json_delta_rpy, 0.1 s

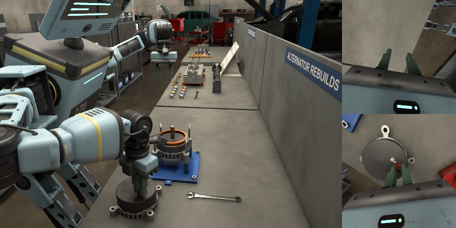R 398 -318 921, 0 0 -100, 84 -54 0, 15. L 397 218 1114, 0 0 -100, -100 1 0, 40. Base. Camera 569 -885 1397, -12 92 -38, 99 12 -2

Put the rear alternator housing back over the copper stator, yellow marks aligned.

{"right": {"position": {"x": -0.6, "y": 0.0, "z": -1.0}, "grip": 0.00}}
